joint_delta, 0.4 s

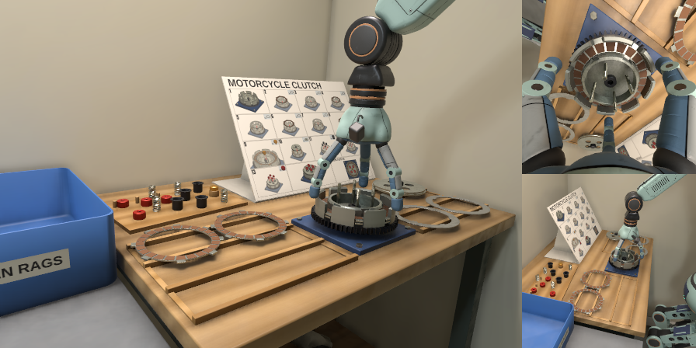R joints -18 6 117 -5 46 12, 367 119 75, 0 0 -100, 99 16 0, 142, tips 0 -79 147, 68 39 147, -68 39 147. Torso joints 166. Base. Camera -110 584 258, 85 -47 -24, -48 -88 4

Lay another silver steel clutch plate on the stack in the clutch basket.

R509483490504531497491t500505500i496498500m504498500
